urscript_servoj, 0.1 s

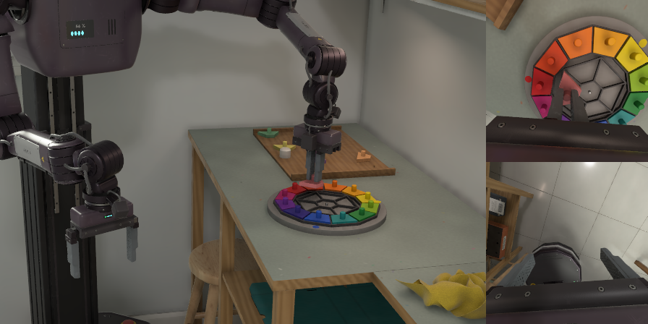R joints 7 -4 -1 92 -24 -100 25, 481 -168 811, 0 0 -100, 0 -100 0, 110. L joints 62 72 -81 89 -73 -8 28, 435 430 854, -1 0 -100, 97 22 -1, 12. Torso joints 777. Base. Camera 1632 -748 1465, -74 59 -33, 61 79 3
servoj([0.1196, -0.0691, -0.0140, 1.6086, -0.4130, -1.7415, 0.4299]) # right
rq_move(0) # right
servoj([1.0838, 1.2502, -1.4089, 1.5511, -1.2667, -0.1383, 0.4912]) # left
rq_move(228) # left
set_torso([0.777])
set_base([0.000, 0.000, 0.0000])

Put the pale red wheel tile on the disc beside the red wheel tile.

servoj([0.1191, -0.0694, -0.0142, 1.6095, -0.4130, -1.7419, 0.4300]) # right
servoj([1.0594, 1.2105, -1.4098, 1.5244, -1.2422, -0.1618, 0.5762]) # left
rq_move(254) # left
